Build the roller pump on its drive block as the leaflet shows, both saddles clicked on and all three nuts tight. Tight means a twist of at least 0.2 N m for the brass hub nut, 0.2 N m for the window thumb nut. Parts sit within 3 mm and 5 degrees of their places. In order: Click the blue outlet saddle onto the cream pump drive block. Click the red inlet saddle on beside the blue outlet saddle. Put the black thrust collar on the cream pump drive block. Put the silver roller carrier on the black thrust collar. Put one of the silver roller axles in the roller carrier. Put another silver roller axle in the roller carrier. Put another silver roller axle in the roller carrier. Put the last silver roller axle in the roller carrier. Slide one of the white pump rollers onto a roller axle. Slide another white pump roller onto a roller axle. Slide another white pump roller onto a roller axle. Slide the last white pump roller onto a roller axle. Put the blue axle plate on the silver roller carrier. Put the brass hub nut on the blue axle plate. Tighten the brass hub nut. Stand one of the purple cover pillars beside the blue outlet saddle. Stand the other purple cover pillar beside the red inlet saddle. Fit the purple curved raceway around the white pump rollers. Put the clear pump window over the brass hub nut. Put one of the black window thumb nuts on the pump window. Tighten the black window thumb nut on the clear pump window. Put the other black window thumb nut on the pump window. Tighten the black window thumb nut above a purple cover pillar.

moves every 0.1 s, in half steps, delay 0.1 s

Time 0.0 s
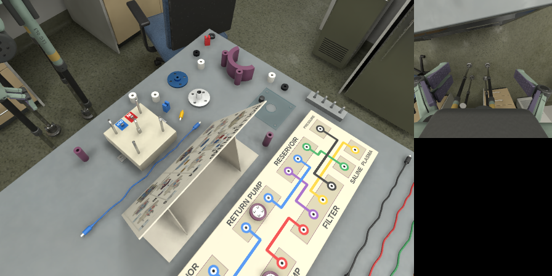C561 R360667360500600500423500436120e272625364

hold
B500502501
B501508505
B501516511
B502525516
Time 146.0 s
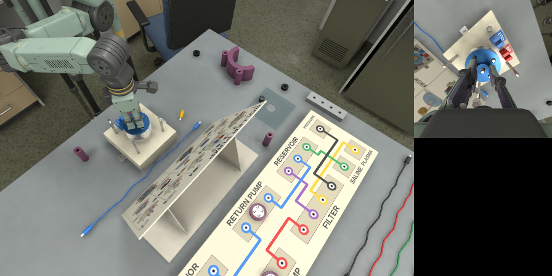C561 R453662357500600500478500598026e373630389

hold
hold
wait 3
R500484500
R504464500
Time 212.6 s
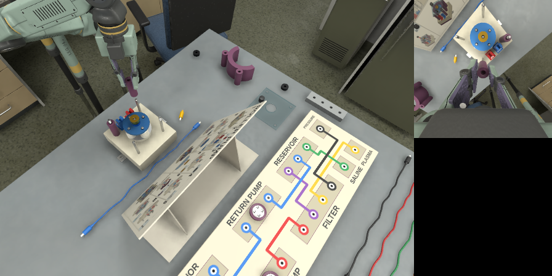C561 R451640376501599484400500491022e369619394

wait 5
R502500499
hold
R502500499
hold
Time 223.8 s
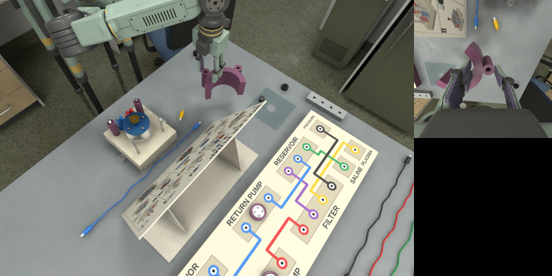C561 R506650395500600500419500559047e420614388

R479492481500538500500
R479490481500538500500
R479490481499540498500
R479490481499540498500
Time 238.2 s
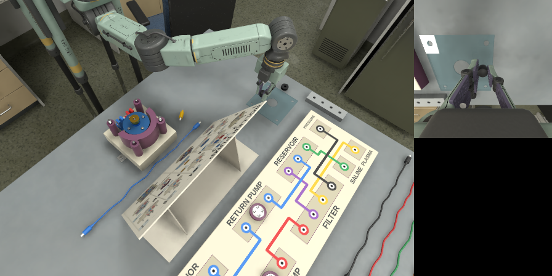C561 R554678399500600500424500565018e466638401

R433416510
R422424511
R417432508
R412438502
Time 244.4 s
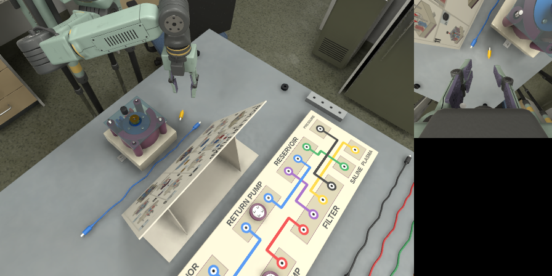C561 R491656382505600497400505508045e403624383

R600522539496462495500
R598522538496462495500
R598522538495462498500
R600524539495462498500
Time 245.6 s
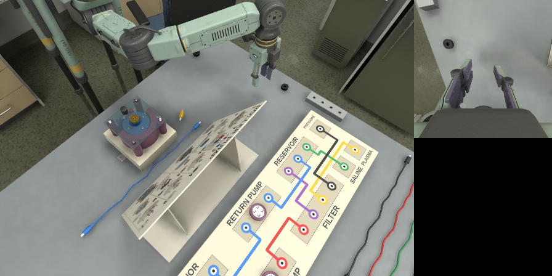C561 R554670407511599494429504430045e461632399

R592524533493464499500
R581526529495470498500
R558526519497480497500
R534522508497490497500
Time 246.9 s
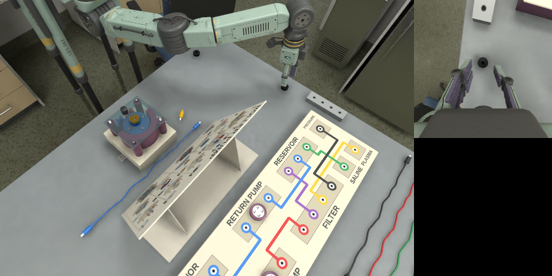C561 R578678416514599492453500412045e481637419

R506538498
R506542498
R504536498
R504522498
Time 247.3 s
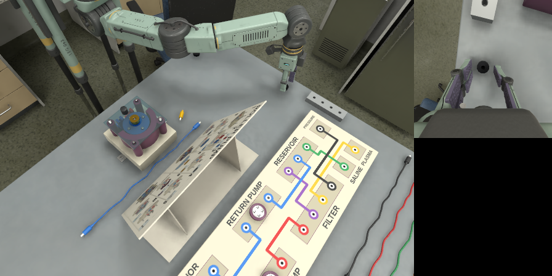C561 R579686415514599493454500411045e481641418

R502510499
R500504500
hold
hold
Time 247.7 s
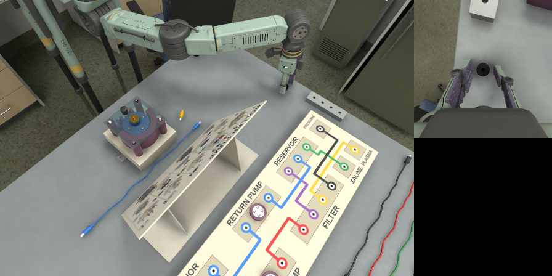C561 R579688415514599493454500411045e481642418

R500500500500500500460
R500500500500500500460
R500500500500500500460
R500500500500500500461
hold
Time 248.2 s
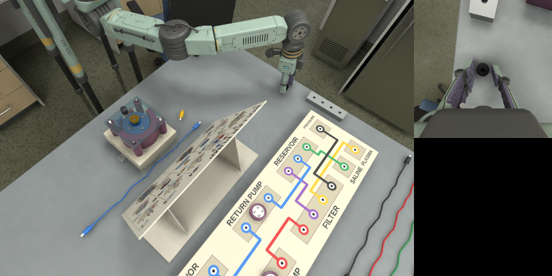C561 R579688415514599493454500411032e481642418

hold
hold
hold
hold
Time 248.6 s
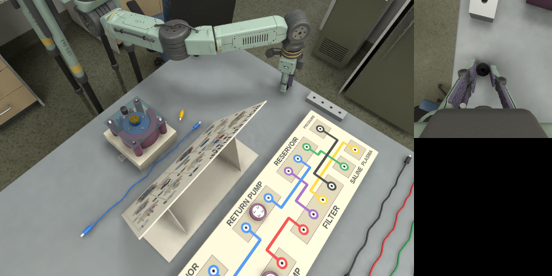C561 R579688415514599493454500411026e481642418

hold
R498482501
R492462501
R466442490500502500500
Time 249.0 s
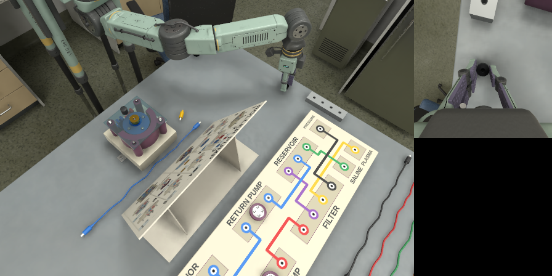C561 R579686415514599493454500411026e481642418

R441436477500504500500
R420444459500504500500
R409458453501504502500
R404470451503506501500
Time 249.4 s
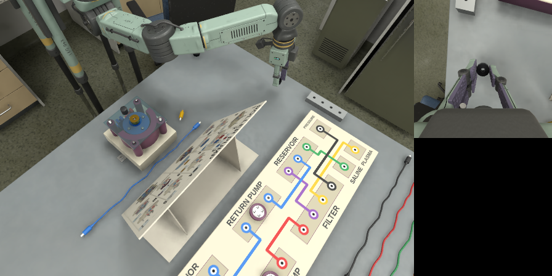C561 R566674410515599491452500412026e472635408

R403474449503506501500
R405476448501506502500
R405476448501506502500
R405476448501506502500
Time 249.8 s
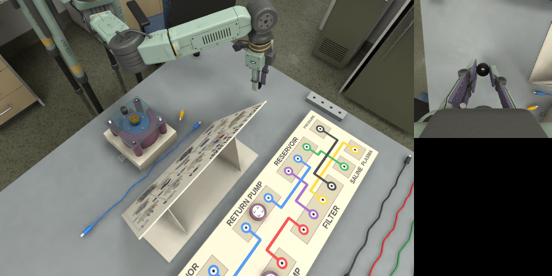C561 R546669399515599491448500414026e453631393

R405476448501506502500
R403476449501506502500
R402476447501506502500
R402474447501506502500
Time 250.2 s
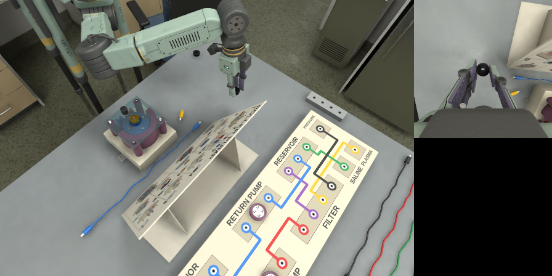C561 R526663388514599491445500417026e433629385

R405474448501506502500
R405476448501506502500
R405476448501506502500
R405476448
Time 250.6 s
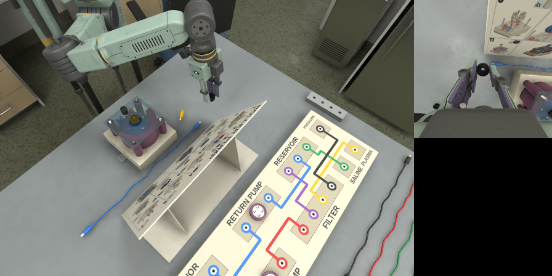C561 R505658378514599490441500419026e414628381

R406476450500504500500
R406476450500506500500
R406476450501506502500
R411480452501506502500
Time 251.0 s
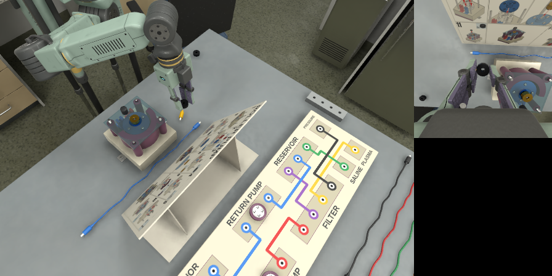C561 R485653367514599490438500421026e397628381

R424486458501506502500
R447498472
R472510484
R491510495498500501500
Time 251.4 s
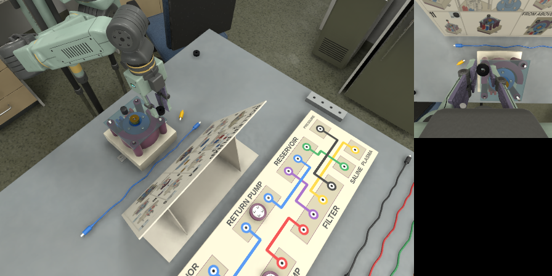C561 R471651360513599490436501423026e384630383

R497504499
hold
hold
hold
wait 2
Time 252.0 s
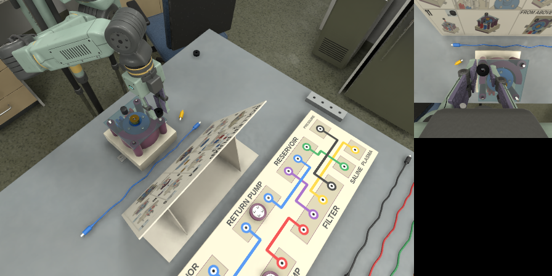C561 R470652359513599490436500423026e383630383

R502510499
R502518499
R500520500
R500518500
R500516500
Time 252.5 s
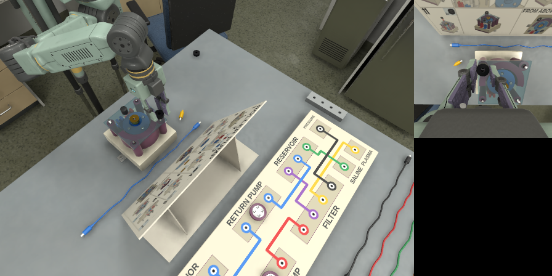C561 R471655359512599490436500423026e383632383

R500514500
R500508500
hold
hold
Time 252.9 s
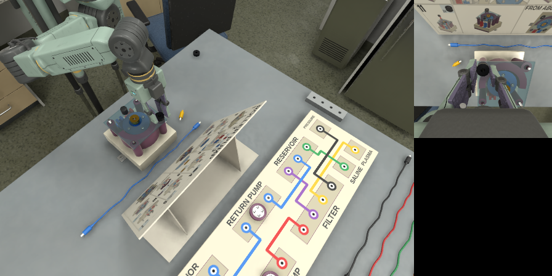C561 R470657359513599489436500423026e382633383

hold
R500502500500502500510
hold
R500500500500500500500
hold
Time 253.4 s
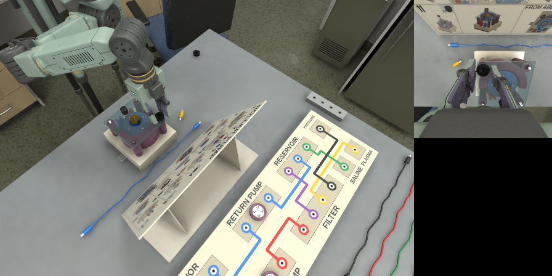C561 R471658359512599489435500424033e382633383

hold
R502500499507500506500
R502502499512500514500e529472501
R504504498514500518500e531458507
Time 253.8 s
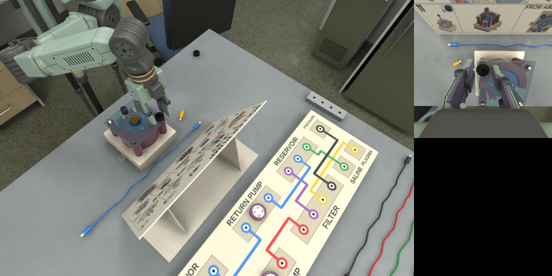C561 R470657359511599491436500424036e383633383

R502502499513500516500
hold
hold
hold
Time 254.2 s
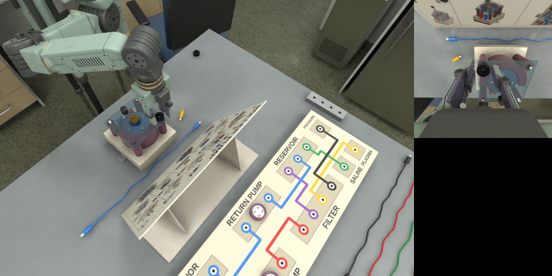C561 R471658359501600500435500424036e389627383

R500500500500500500464
hold
hold
hold
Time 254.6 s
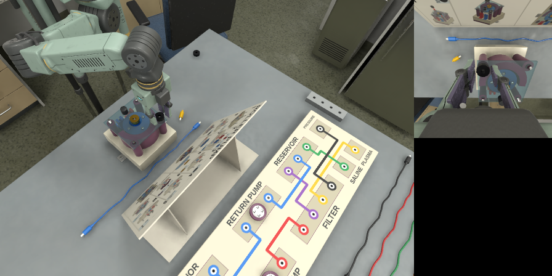C561 R471658359500600500435500424030e389627383

hold
hold
hold
hold
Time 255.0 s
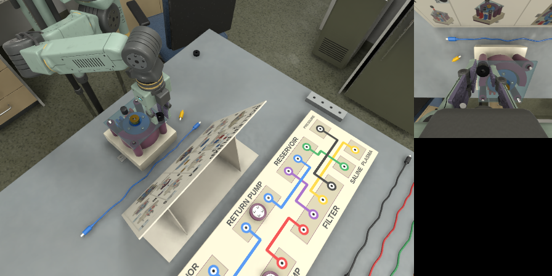C561 R471658359500600500435500424026e389627383

hold
R500502500
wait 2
R500502500500542500500
R500502500500586500500
R500502500501606502500
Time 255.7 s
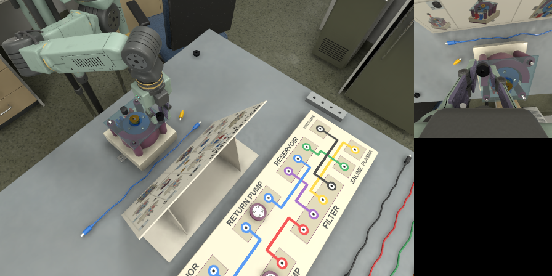C561 R471658359501600500421500438026e389627383

R500502500501608502500e496464517
R500502500500608500500
R500502500500606500500
R500502500500606500500e500490506
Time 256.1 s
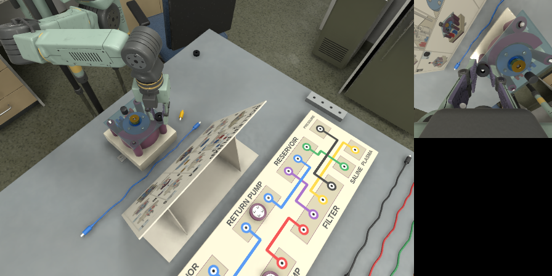C561 R471658359500600500401500512026e388620387

R500502500500608500500
R502502499500608500500e503506497
R502502499500606500500
R502502499500608500500e501504497
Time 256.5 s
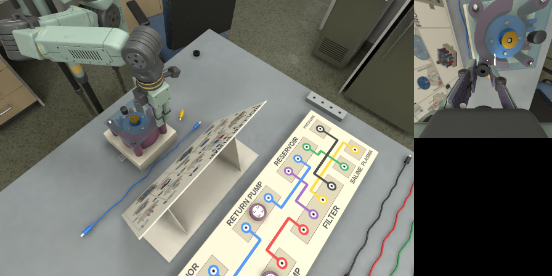C561 R471658359500600500431500572026e388618388

R502502499500608500500e501502497
R502502499500608500500e502506495
R502502499500606500500e502502499
R502502499502606499500e501496502
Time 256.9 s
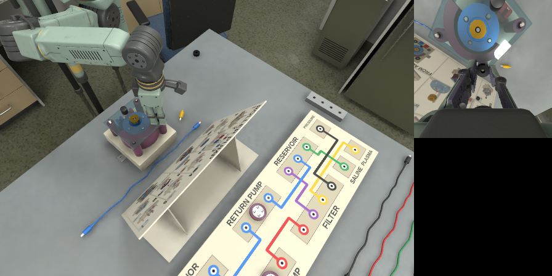C561 R471658359500600500512500599026e388618387

R502502499500608500500e500502500
R502502499500606500500e499504498
R502502499502606499500e500508496
R502502499500608500500
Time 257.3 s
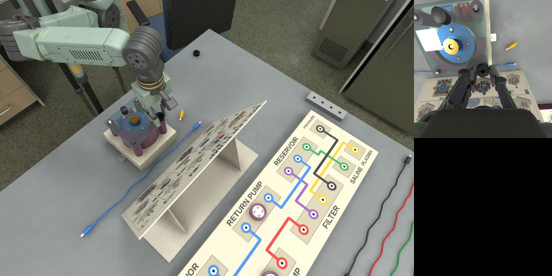C561 R471658359500600500579500561026e388618387

R500502500500606500500e500502500
R500502500500608500500e498502501
R500502500500606500500e498510496
R500502500500610500500
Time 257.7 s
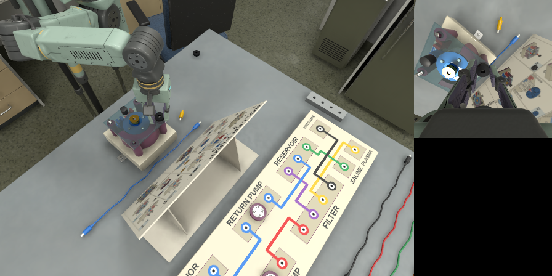C561 R471658359500600500599500488026e388618388

R500502500500608500500e499502498
R500502500500608500500e497504499
R500502500500606500500
R500502500500608500500e497496503
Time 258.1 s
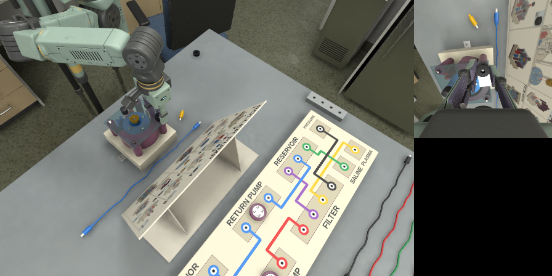C561 R471658359500600500561500421026e388618387

R500502500500600500500e497500499
R500502500500562500500
R500502500500524500500
hold
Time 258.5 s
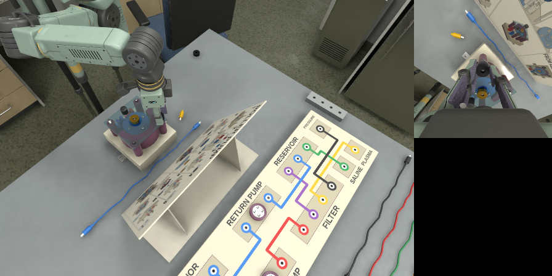C561 R471658359500600500509500400026e388617388

hold
R500502500500500500510
R500502500500500500509
hold
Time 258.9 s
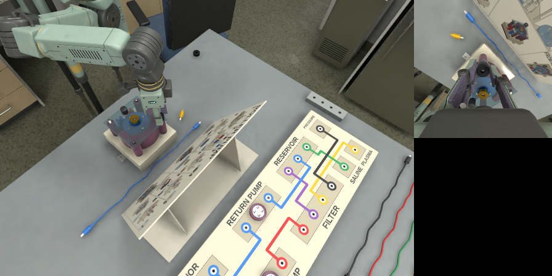C561 R471659359500600500507500400029e388617388

hold
R500500500500492500500
R500500500500454500500
R500500500500414500500
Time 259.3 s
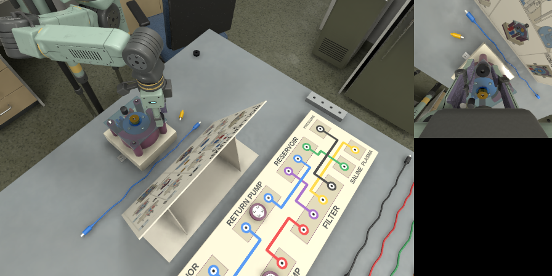C561 R471659359500600500514500401035e388617388

R500500500500396500500
R500500500500392500500
R500500500500388500500
R500500500500388500500e507536484
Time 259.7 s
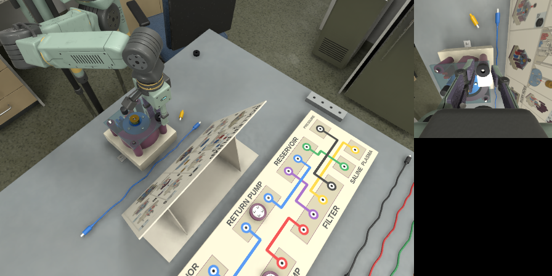C561 R471659359500600500578500438035e388622385

R500500500500390500500
R500500500500392500500e501506497
R500500500500390500500
R500500500500390500500e499496503
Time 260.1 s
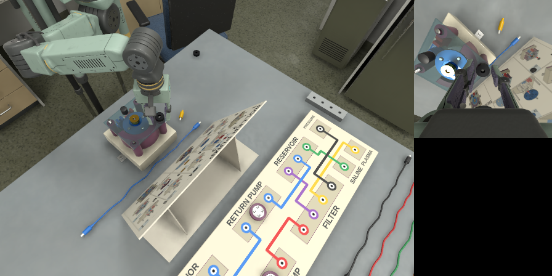C561 R471659359500600500599500514035e389628383

R500502500500392500500e499494503
R500500500500388500500
R500500500500388500500e498498501
R500500500500392500500
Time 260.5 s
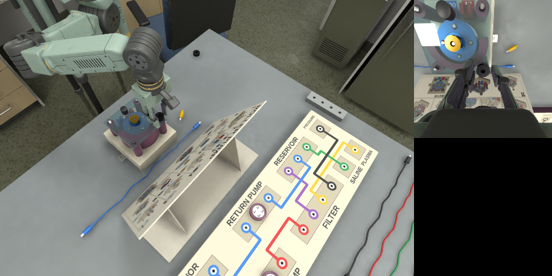C561 R471659359500600500558500582035e390628383

R500498500500392500500e497494503
R500500500500390500500e497494503
R500500500500388500500
R500500500500392500500e498500501
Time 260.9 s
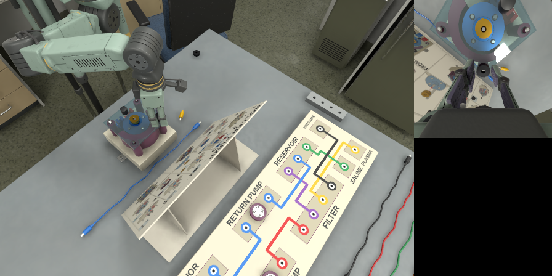C561 R471659359500600500481500598035e389627383

R500502500500390500500e498498501
R500500500500392500500e499504498
R500500500500390500500e498498501
R500500500500390500500
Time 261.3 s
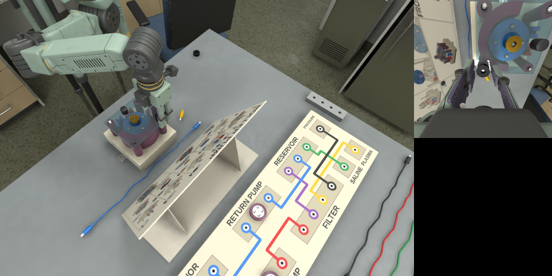C561 R471659359500600500416500555035e389628383

R501500502500390500500e500502500
R500500500500388500500e499498503
R499500498500392500500e500500500
R500498500500388500500e499494503
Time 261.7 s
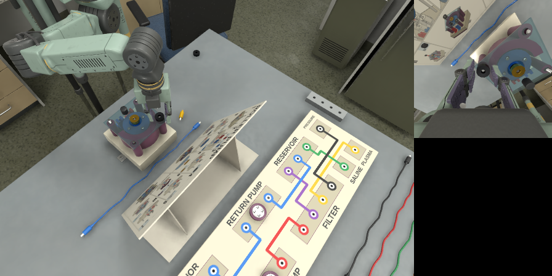C561 R471659359500600500403500477035e389627383

R500500500500390500500
R500500500500398500500
R500502500500434500500
R500502500500476500500
